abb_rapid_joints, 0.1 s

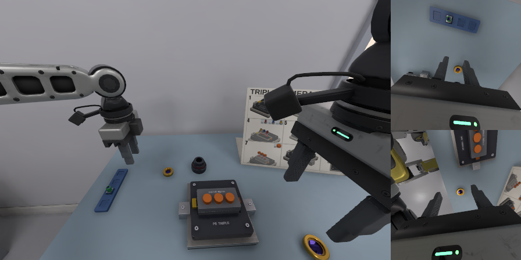R joints 137 59 -91 138 -43 97 -4, 215 -185 210, 0 0 -100, 100 -6 0, 70. L joints 117 36 -108 100 111 -85 -34, 441 140 123, 1 0 -100, 100 -7 1, 34. Torso joints 238. Base. Camera 129 -11 385, 85 -10 -52, -12 -99 0
T_ROB_R: MoveAbsJ [137.5,58.6,-90.6,138.5,-43.3,97.0,-3.7], vmax, fine, tool0;
T_ROB_R: g_MoveTo 69.6;
T_ROB_L: MoveAbsJ [116.6,35.6,-107.9,99.7,110.6,-84.7,-33.9], vmax, fine, tool0;
T_ROB_L: g_MoveTo 34.4;
Set_torso [238.2];
Set_base [0.0,0.0,0.0];

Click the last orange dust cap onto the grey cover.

Stop;
